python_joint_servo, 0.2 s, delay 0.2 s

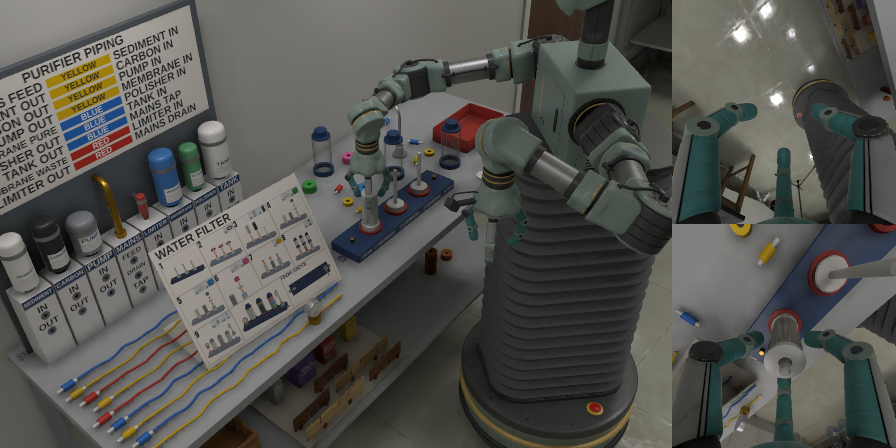R joints 81 11 -79 77 -143 121 58, 552 -27 935, 0 -3 -100, -81 58 -2, 53, tips 0 -34 146, 30 18 146, -29 17 146. L joints 132 79 -106 115 -126 140 -66, 346 434 1122, 1 0 -100, 64 -77 1, 69, tips 0 43 147, 37 -21 147, -37 -21 147. Torso joints 376. Base. Camera 662 1505 2017, -1 -80 -60, -100 6 -6
right.servo_j([1.410, 0.198, -1.384, 1.346, -2.500, 2.112, 1.021])
right.gripper.move(0.053)
right.move_thumb(0.000, -0.034, 0.146)
right.move_index(0.030, 0.018, 0.146)
right.move_middle(-0.029, 0.017, 0.146)
left.servo_j([2.297, 1.383, -1.842, 2.014, -2.201, 2.446, -1.150])
left.gripper.move(0.069)
left.move_thumb(0.000, 0.043, 0.147)
left.move_index(0.037, -0.021, 0.147)
left.move_middle(-0.037, -0.021, 0.147)
torso.move(0.376)
base.move(0.000, 0.000, 0.000)

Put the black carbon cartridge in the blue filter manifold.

right.servo_j([1.418, 0.196, -1.383, 1.347, -2.496, 2.118, 1.020])
right.gripper.move(0.062)
right.move_thumb(0.000, -0.039, 0.146)
right.move_index(0.034, 0.019, 0.146)
right.move_middle(-0.034, 0.020, 0.146)
left.gripper.move(0.070)
left.move_index(0.037, -0.022, 0.147)
left.move_middle(-0.037, -0.022, 0.147)
